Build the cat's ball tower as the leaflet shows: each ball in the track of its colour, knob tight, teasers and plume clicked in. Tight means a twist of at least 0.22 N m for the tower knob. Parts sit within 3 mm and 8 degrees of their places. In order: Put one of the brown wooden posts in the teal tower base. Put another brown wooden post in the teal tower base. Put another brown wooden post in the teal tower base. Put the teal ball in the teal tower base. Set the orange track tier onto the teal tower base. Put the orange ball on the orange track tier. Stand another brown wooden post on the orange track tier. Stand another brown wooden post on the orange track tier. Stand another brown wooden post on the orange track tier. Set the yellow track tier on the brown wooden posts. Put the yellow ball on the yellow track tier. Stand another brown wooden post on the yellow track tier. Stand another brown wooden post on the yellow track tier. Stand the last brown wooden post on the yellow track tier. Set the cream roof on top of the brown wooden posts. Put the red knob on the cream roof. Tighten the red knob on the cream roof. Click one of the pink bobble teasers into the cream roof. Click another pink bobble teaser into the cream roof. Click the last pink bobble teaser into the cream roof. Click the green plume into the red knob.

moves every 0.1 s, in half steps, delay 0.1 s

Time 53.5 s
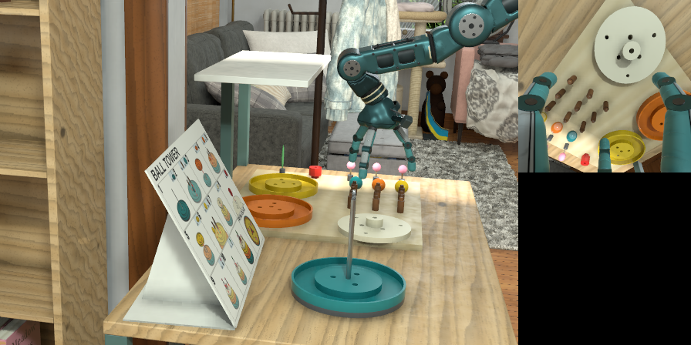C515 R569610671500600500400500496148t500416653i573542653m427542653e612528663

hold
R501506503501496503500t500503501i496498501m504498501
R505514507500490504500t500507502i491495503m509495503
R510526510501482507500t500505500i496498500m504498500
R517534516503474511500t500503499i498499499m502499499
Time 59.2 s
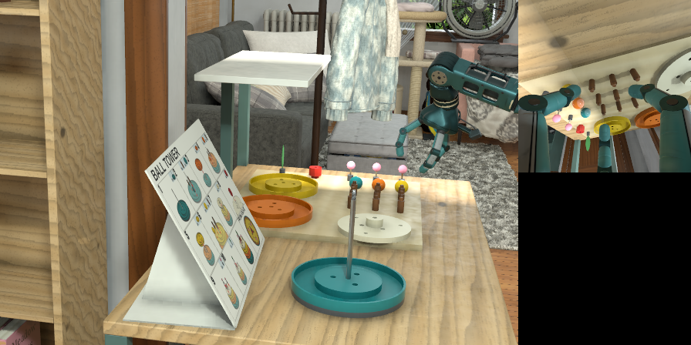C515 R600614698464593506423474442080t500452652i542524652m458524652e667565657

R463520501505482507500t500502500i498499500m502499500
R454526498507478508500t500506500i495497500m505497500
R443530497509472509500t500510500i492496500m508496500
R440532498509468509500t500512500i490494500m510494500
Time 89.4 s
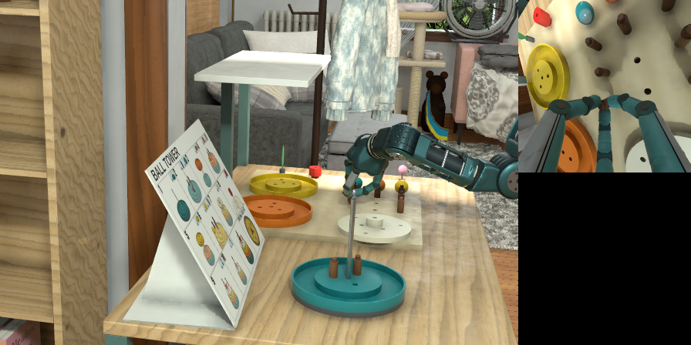C515 R559630686477585547537553423012t500485652i512507652m489507653e641609652

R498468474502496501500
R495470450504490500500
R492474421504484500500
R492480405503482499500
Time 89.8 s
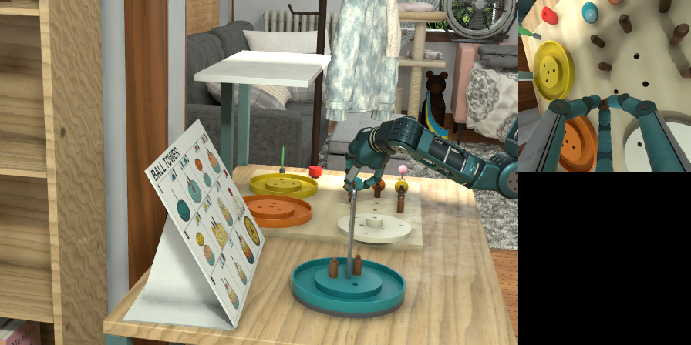C515 R558624681475584548539554425012t500485652i512507652m489507653e640608650

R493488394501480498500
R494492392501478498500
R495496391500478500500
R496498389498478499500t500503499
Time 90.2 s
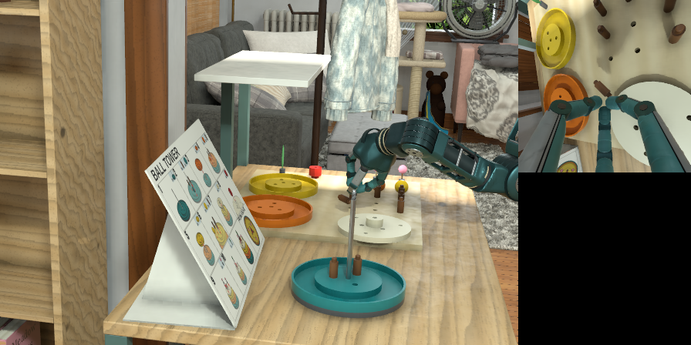C515 R557621660469584546550555433000t500489650i507504649m494503650e640608644

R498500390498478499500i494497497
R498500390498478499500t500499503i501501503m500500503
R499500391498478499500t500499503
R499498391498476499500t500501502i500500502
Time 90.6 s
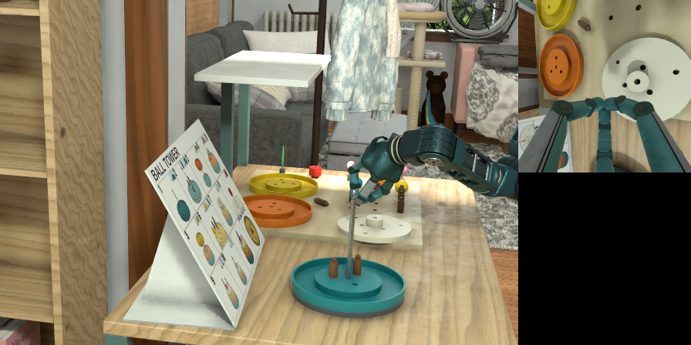C515 R556621637463584540560555441000t500490650i507504650m494504650e640606636

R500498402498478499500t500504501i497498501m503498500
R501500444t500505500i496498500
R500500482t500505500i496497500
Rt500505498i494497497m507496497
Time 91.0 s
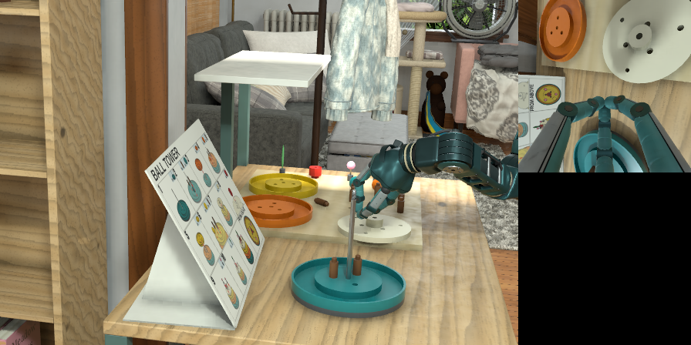C515 R556621618458584534567554450000t500491653i508504653m493504654e640604630

Rt500505497i494496496m508496496
R499502511502502501500t500505497m507496496
R494506528504504505500t500506497m507496496
R487510554505506507500i494496497
